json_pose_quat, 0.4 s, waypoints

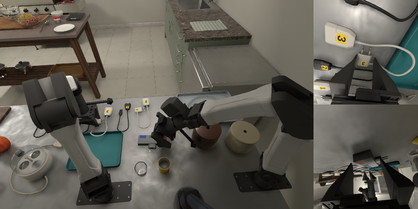R 258 69 27, 17 64 -75, -96 26 1, 75. L 387 385 17, -3 0 -100, -100 -7 3, 45. Camera -93 99 640, 67 -3 -74, -7 -100 -3
{"right": {"position": [0.258, 0.069, 0.027], "rotation": [0.279, -0.566, 0.745, 0.219], "gripper": 0.075}, "left": {"position": [0.387, 0.385, 0.017], "rotation": [0.010, 0.730, -0.683, -0.011], "gripper": 0.045}}

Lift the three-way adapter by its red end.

{"right": {"position": [0.260, 0.073, 0.013], "rotation": [0.289, -0.565, 0.741, 0.220]}, "left": {"position": [0.387, 0.385, 0.013]}}
